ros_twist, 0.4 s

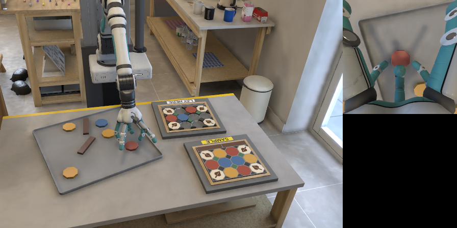R 654 17 47, 33 4 -94, -69 -67 -27, 104, tips 0 -119 127, 111 -36 130, 24 33 147, 12 -17 93, -38 -12 147. Base. Camera 1738 -170 969, -78 25 -58, 27 96 6

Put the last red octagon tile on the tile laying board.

twist: {linear: {x: 0.001, y: -0.001, z: -0.003}, angular: {x: 0.00, y: 0.00, z: 0.00}}
gripper: {position: 0.103}
thumb: {thumb_x: 0.000, thumb_y: 0.000, thumb_z: 0.000}
index: {index_x: 0.000, index_y: 0.000, index_z: 0.000}
middle: {middle_x: 0.000, middle_y: 0.000, middle_z: 0.000}
ring: {ring_x: 0.000, ring_y: 0.000, ring_z: 0.000}
little: {little_x: 0.000, little_y: 0.000, little_z: 0.000}
cmd_vel: {linear: {x: 0.000, y: 0.000}, angular: {z: 0.000}}
